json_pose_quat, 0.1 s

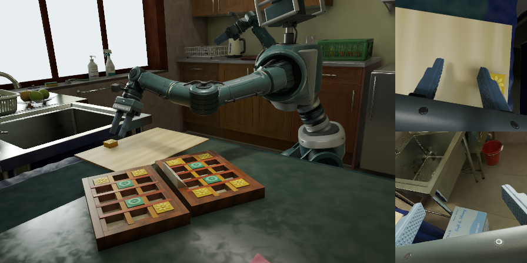R 401 -317 351, 84 16 -51, 12 -99 -11, 110. L 576 441 80, 24 48 -84, 88 -47 -1, 49. Base. Camera -9 1340 391, 30 -91 -30, -95 -30 -4
{"right": {"position": [0.401, -0.317, 0.351], "rotation": [0.078, -0.869, -0.026, -0.488], "gripper": 0.110}, "left": {"position": [0.576, 0.441, 0.080], "rotation": [0.149, -0.823, -0.495, -0.238], "gripper": 0.049}, "base": [0.000, 0.000, 0.000]}

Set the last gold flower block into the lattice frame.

{"left": {"position": [0.608, 0.406, 0.079], "rotation": [0.164, -0.800, -0.517, -0.257]}}
